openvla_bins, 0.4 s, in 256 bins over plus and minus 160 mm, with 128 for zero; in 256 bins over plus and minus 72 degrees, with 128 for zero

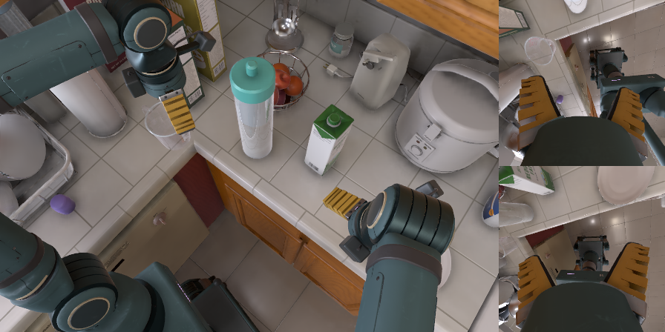R 182 102 555, 5 21 98, 68 71 -19, 87. L -135 -113 614, 5 40 91, 41 83 -39, 81. Camera 1845, -5 -40 -91

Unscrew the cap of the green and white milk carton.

123 116 162 152 126 124 254 166 133 128 129 140 153 225
